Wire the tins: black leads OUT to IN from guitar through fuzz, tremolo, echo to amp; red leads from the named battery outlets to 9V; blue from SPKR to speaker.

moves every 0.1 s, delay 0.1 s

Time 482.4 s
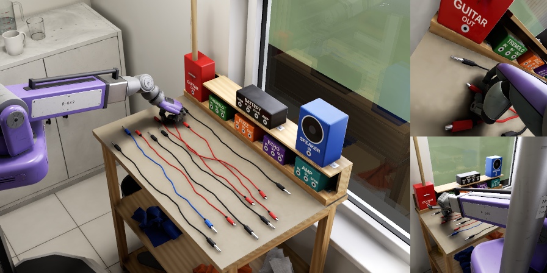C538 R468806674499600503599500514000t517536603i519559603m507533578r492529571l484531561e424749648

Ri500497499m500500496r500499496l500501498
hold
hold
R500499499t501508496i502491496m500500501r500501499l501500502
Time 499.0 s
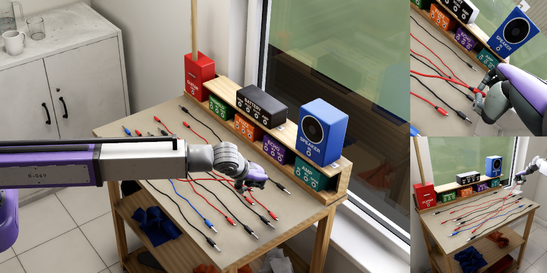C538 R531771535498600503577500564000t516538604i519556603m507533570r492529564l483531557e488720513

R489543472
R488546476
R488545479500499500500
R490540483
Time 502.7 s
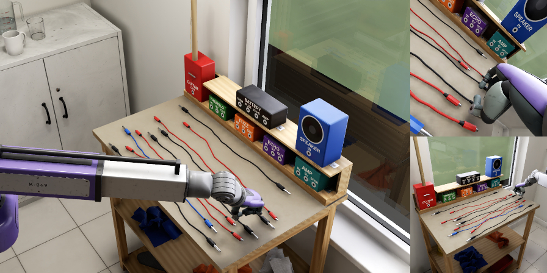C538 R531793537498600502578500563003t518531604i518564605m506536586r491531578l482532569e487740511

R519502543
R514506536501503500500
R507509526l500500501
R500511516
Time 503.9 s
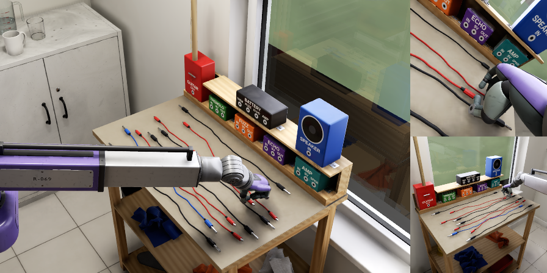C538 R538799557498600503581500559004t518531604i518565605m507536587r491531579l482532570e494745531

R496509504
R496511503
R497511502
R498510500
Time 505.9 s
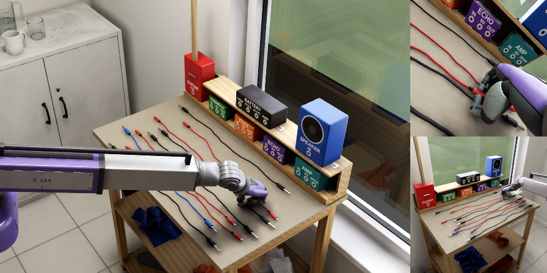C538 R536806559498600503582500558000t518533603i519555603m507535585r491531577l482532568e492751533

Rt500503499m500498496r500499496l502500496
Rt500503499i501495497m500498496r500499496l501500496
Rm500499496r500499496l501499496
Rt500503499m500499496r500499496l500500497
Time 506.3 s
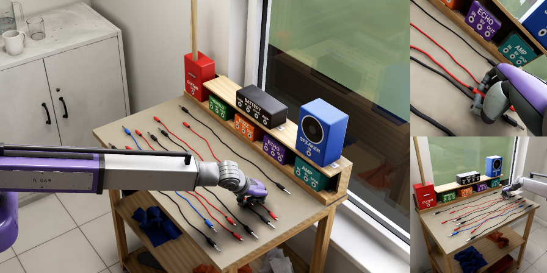C538 R536806559498600503582500558000t518534604i520555603m507533580r492530572l483531563e492751533

Rm500499496r500499496l500500497
hold
Rt500503498m500500497r500500496
hold
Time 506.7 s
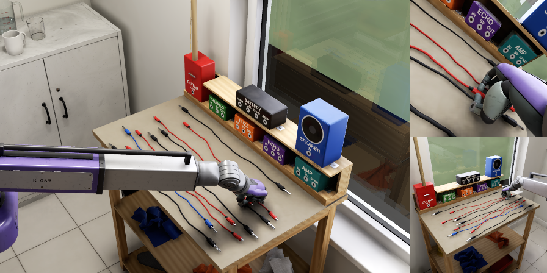C538 R536805559498600503582500558000t518535604i519555603m507532576r492529569l483531559e492751533

R501502500t500509495i502489493m500501499r500501498l501500502
R501500500t501517489i504482486
R500497500t503524482i506478479m500500499r500501498l501500501
R500494500i506477479m500500497r500500496l500500499
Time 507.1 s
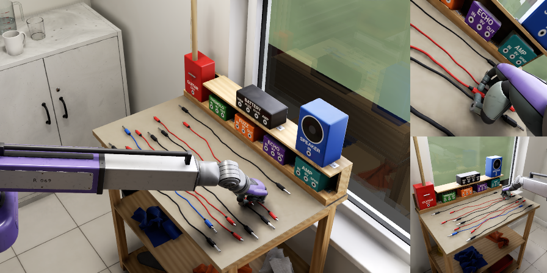C538 R536805559498600503582500558000t518536605i520555603m507533574r492529568l483531560e492750533

R498488502t503524481i506477479l500500498
R496481504m500500497r500500496
R490477503t502524480
R484476497
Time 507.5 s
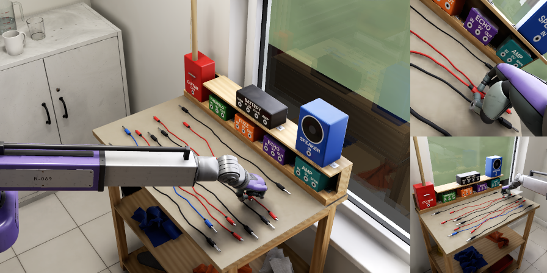C538 R535800560498600503582500558000t520536605i519554604m507533571r492529565l483531557e492747534

R476476489500501500500
R468475481
R463474477
R460474475500501500500
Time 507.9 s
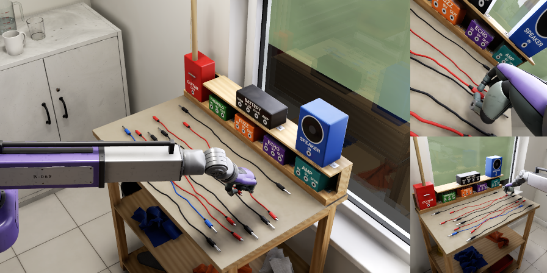C538 R525790555499600503582499557000t520537605i519554604m507533571r492529564l483531557e482738531

R458480475
R457487476500501501500
R458501479
R460516480500501501500
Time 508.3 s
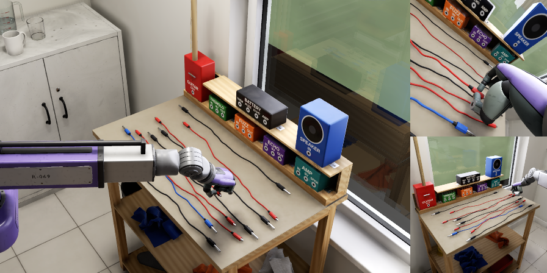C538 R508783545499600503583499556000t520537605i519554604m507533571r492529564l483531557e465731522

R464527482
R471531484
R480530488
R489528493
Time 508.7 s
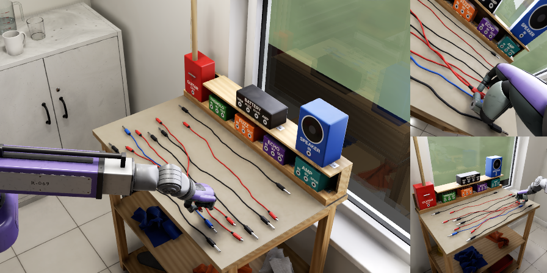C538 R495794538498600503583499555000t520537605i519554604m507533571r492529564l483531557e451738516

R496524498
R498518501500501500500
R498513502
R498509502
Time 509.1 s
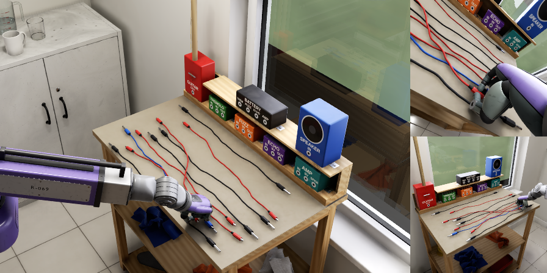C538 R493804538498600503584500555000t520537605i519554604m507533571r492529564l483531557e448747515

R499505501
hold
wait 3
R500500500
hold
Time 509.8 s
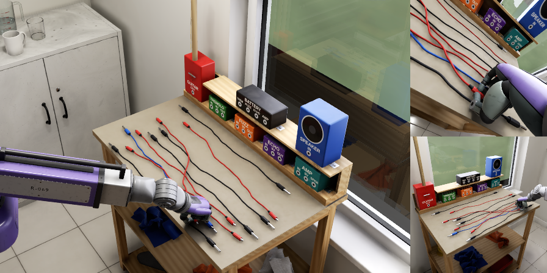C538 R492805538498600503584500555000t520537605i519554604m507533571r492529564l483531557e448749516

R500500499
hold
R500499500
hold
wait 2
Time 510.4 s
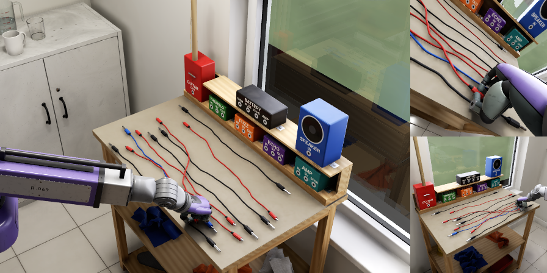C538 R492805539498600503584500555000t520537605i519554604m507533571r492529564l483531557e448748516

Rt500518486i504482485l501500500
Rt500506497i501494497r500500499l501500500
Rt500499500i500501500r500500501l500500501
Rr500500501l500500501
Rt500499499i500501500r499500500
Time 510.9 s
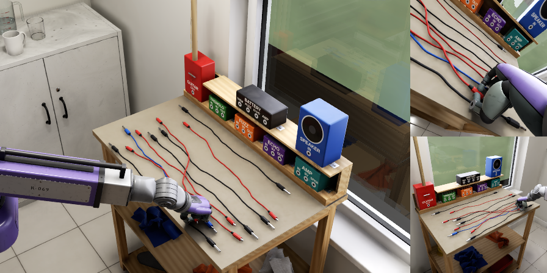C538 R492805539498600503584500555000t520536606i519555604m507533571r492529565l483531557e448748516

Rt500499499r500500499
Rt500496500i499503501
Rt499493499i498509501m500500503r500500503l500500502
R499500499t498493500i498510501m500501510l500501505
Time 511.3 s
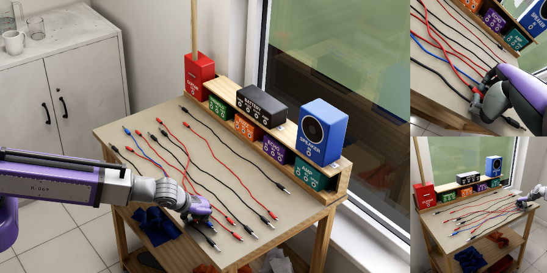C538 R493805539498600503584500555000t520534605i519557604m507533571r492529565l483531557e448748516

Rt498498499i499506500m500501507r499501509l500500506
Rt498502499i500501499m499503510r499501508l500501509
R500500499t498504499i500498500m499502507
Ri500498500m499502507r500501503l500501503
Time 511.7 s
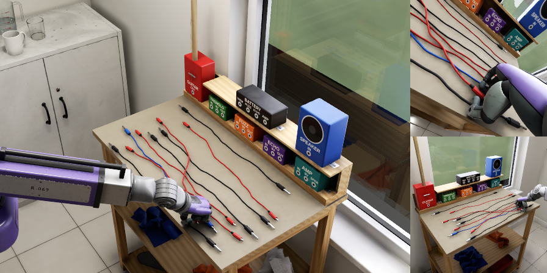C538 R492805538498600503584500555005t518529604i518566605m507534579r492530573l482531564e448748516

R500497499m500501503r500501503l500501502
R499494499t500501500m500501503l500501502
R499490499l500501504
R499486500t501499500i500501500l500500503
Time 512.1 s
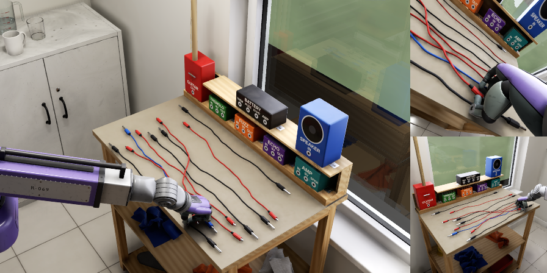C538 R492804538498600503584500555002t517532604i518564605m506536585r491531577l482532568e448748516

R499481503
R497479509
R494482521t500499500
R490488534
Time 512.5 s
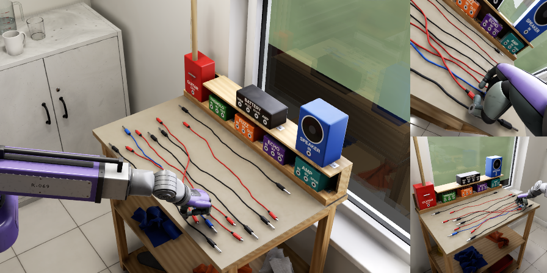C538 R492797540498600503584500554004t518531604i518565605m506536587r491531579l482532570e447742517

R488491545500499500500
R487493551
R486495554
R485498553
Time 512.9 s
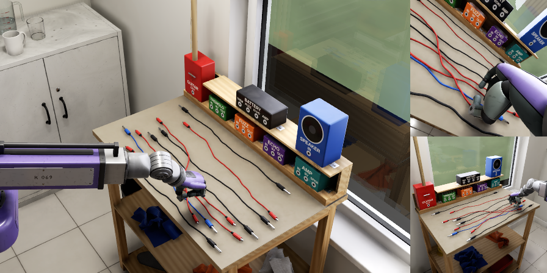C538 R487793557498600503583500555004t518531604i518565605m506536587r491531579l482532570e443739531

R485499554
R486499553
R486499553500499500500
R485499553
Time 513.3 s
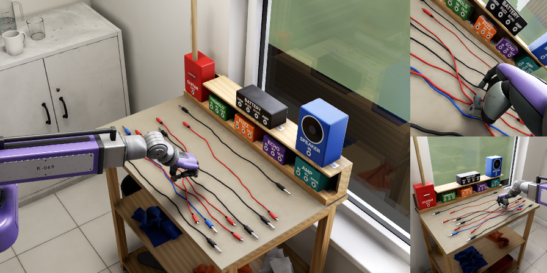C538 R482793579498600502583500555004t518531604i518565605m506536587r491531579l482532570e439738549

R485499553
R486499552
R486499553
R486499553
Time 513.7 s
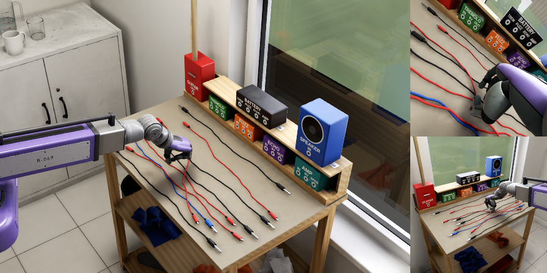C538 R476793601498600502583500556004t518531604i518565605m506536587r491531579l482532570e435739567

R485499553
R486499552
R486499552501499500500
R486499552
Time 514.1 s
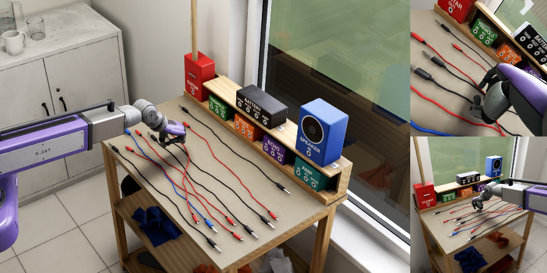C538 R470793623498600502583500556004t518531604i518565605m506536587r491531579l482532570e431739587

R485499553
R486500552
R486501551
R486502550
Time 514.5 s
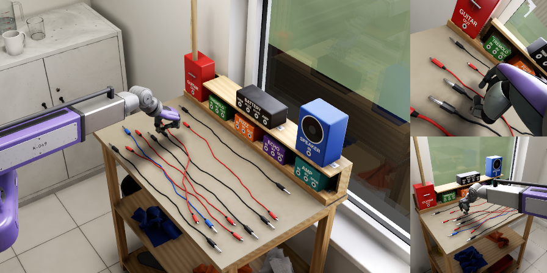C538 R464793645498600502583500556004t518531604i518565605m506536587r491531579l482532570e428739606

R487504545
R489506537500499500500
R491510524
R494512513
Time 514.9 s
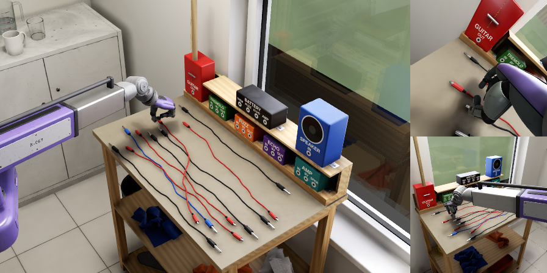C538 R459795664498600502582501557004t518531604i518565605m506536587r491531579l482532570e425741623

R496508505501500500500
hold
hold
hold
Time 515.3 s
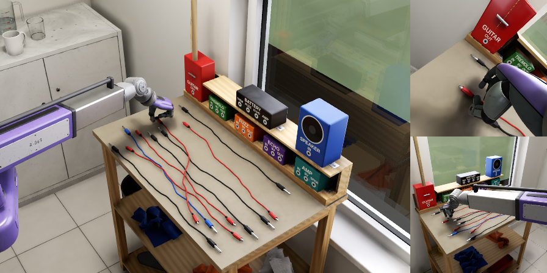C538 R457799668498600502582500557004t518531604i518565605m506536587r491531579l482532570e424744627

hold
hold
R500499498
hold
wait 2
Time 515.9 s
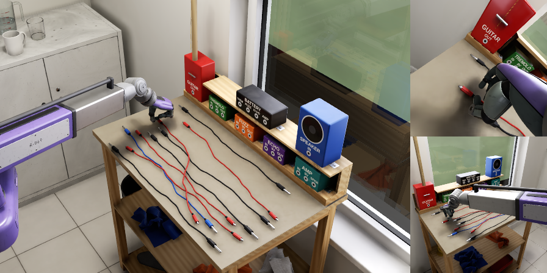C538 R457799668498600502582500557004t518531604i518565605m506536587r491531579l482532570e424744626

R500500500500501500500
R499502501501502500500
R498506502
R497509503
R498511503
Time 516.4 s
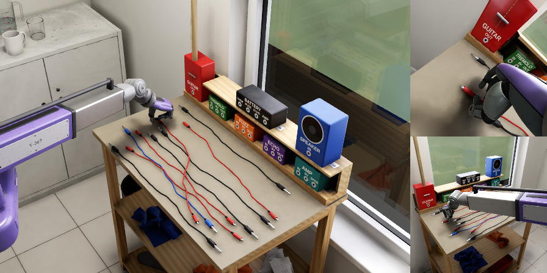C538 R457801668498600503583500555004t518531604i518565605m506536587r491531579l482532570e423746627

R498511501
R499510500
R499507500
hold
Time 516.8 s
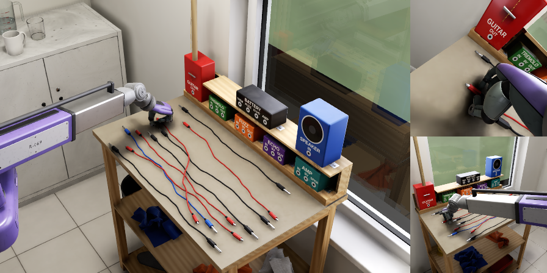C538 R456806669498600503583500555004t518531604i518565605m506536587r491531579l482532570e423750628

R499502499
Rt500502500i500499500
Rt500505500i501496500
hold
Ri500496500
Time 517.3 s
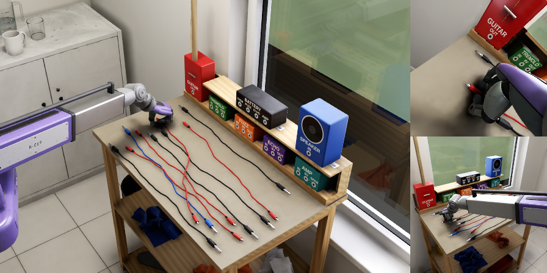C538 R456806669498600503583500555001t518533604i519563604m506536587r491531579l482532570e423751628

Ri500496500
Ri500496500
Rt500498500i500500501
Rt500501499i500498499m500499497r500499497l501500498
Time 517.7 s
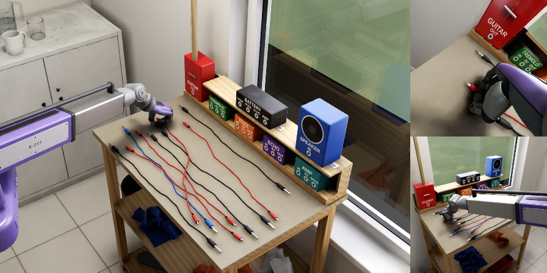C538 R456806670498600503583500555000t518535604i519559604m506536587r491531579l482532570e423751628

Rm500498496r500499496l501499496
Rt500504499i500497499m500498496
Rm500498496r500499496l501499496
Ri500496499m500498496r500499496l501499496
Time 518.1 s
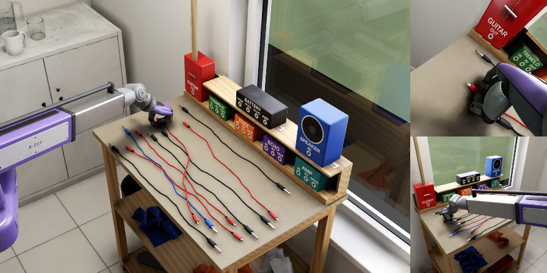C538 R456806670498600503583500555000t518536603i519559603m506534583r492530575l483531567e423751628

Ri501496499m500498496r500499496
Rm500499496r500499496l501500496
Rm501499496r500499496
hold
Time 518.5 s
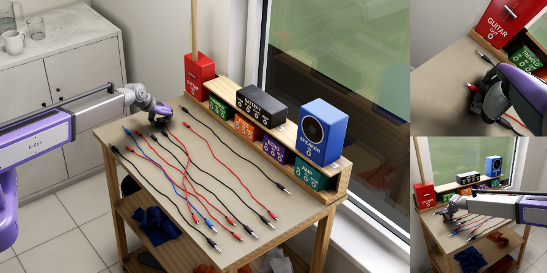C538 R456806669498600503583500555000t518536603i519558603m506532578r492529571l483531562e423751628

Rm500500497r500500496l500500498
hold
R500499499t501509495i501491495l500500501
R500498499t502517489i503484488m500501500r500501498
R500495499t503523483i505479482m500501498r500501498l501500501
R499491499m500500497r500500497l501500499
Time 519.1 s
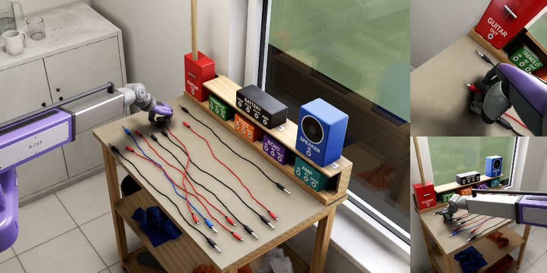C538 R456806669498600503583500555000t518537603i519557603m507533575r492529568l483531560e423751628

R500485497t504524482i505480484m500500496r500500496l501500498
R502480494
R500474490
R492471487m500500499
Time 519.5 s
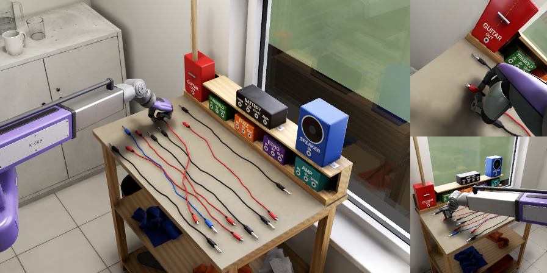C538 R457800668498600503583500555000t517538604i519556602m507533571r492529565l483531557e423746627

R482467485
R473463484500499500500
R468460483
R465460482500499500500
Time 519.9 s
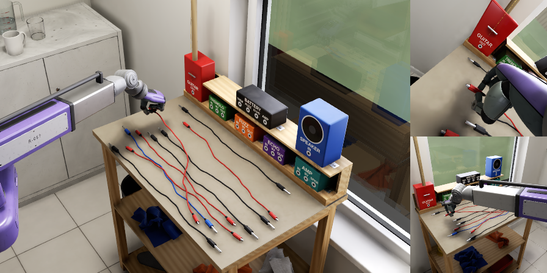C538 R449786662498600503583500556000t517538604i519557603m507533570r492529565l483531557e417735621

R465461483500499500500
R464463484
R462472488499499501500
R462486492499498501500
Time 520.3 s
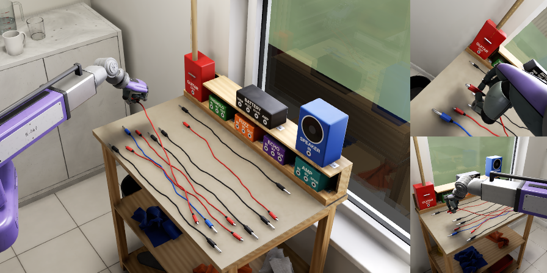C538 R434771656499600503582499557000t517538604i519557603m507533570r492529565l483531557e404722614

R464504496
R466522496500499500500
R470536494
R473543493500499500500t504524480r499500498
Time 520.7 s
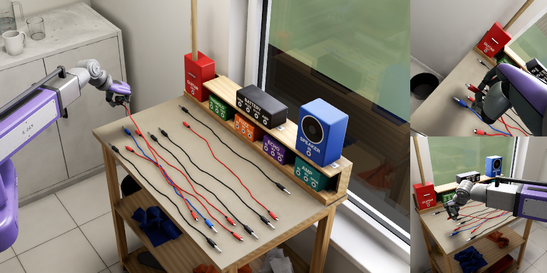C538 R420775654499600503581500558000t517538604i519557603m507533570r492529565l483531557e391722610

R476546492
R479545492500499501500
R484540494
R491533496
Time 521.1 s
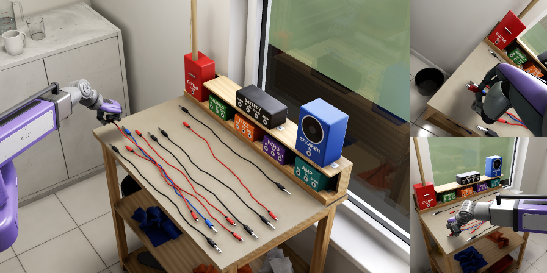C538 R410794651498600503581500559000t517538604i519557603m507533570r492529565l483531557e383737607

R497525497500499500500
R501518497
R502512497
R502509498
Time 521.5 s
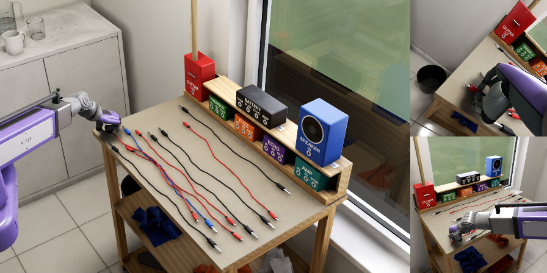C538 R409804650498600503580500560000t517538604i519557603m507533570r492529565l483531557e381747606

R501505498
hold
hold
hold
Rt502513491i502489493r500500499l500501500
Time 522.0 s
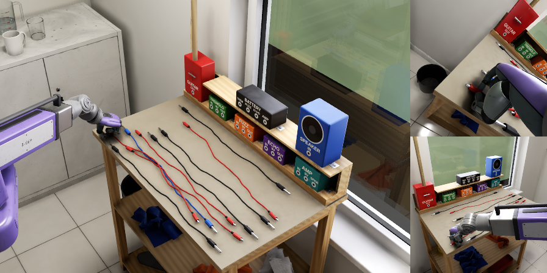C538 R409806650498600503580500560000t517538604i519557603m507533570r492529565l483531557e382749606

Rt500500499i500501500r500500499l499500500
Rt500499500r500500501l500500501
Rr500500501l501500500
Rt500499500i499499500r500500501l501500500
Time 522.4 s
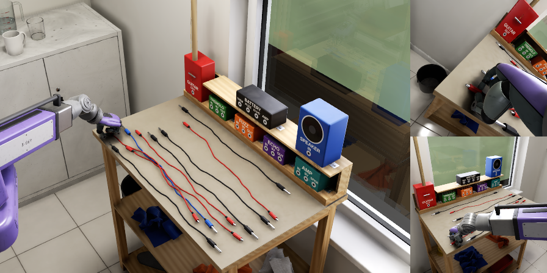C538 R409806650498600503580500560000t517537604i519559604m507533570r492529565l482531557e382749606

Rt500499500i499500500r500500499
Rt500495499i499504500m500500501r499500500l500500501
Rt500493500i499505501m500502505r500501506l500500506
Rt501494500i499505501m500501510r500501507l500499507
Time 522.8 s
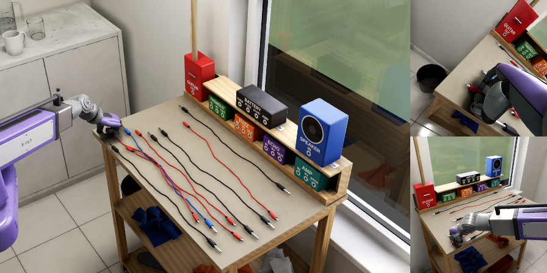C538 R409806650498600503580500560000t517534604i518561604m507533571r492529565l482531557e382749606

Rt501498501i500502501m500500509r500501505l500501507
Rt501501500m500502509r500501503l500501504
Rr499501503
R500497499m499503505l500501502
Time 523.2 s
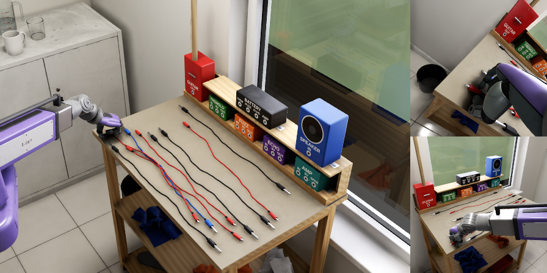C538 R409806650498600503580500560004t518531604i518564605m507534582r492530573l482531565e382749606

R500494499r500501503l500501502
R500491499r500501503l500501502
R500489500m500500502l500501502
R502484500t500499500r500500502l500500504
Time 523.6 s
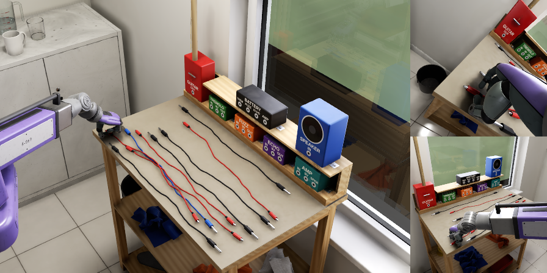C538 R409803650498600503580500560004t518531604i518565605m506536585r491531576l482532567e382747606

R505478500l500500504
R515477500
R530481502
R544486505
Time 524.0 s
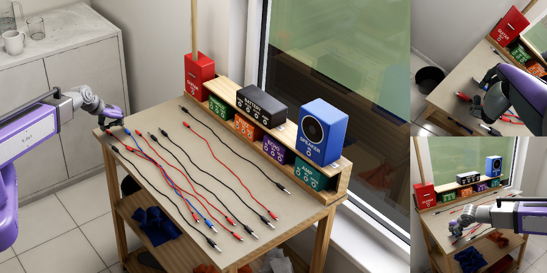C538 R413795650498600503580500560005t518531604i518565605m506536587r492531578l482532570e384741606

R553492505
R557496506
R559498505
R558499506501501500500
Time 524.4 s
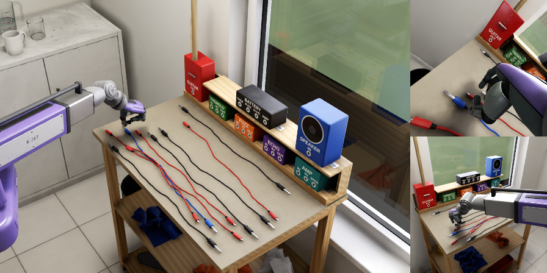C538 R435793653497600502580501560005t518531604i518565605m506536587r492531578l482532570e401738610

R557499505
R557499506
R558498505
R557499505
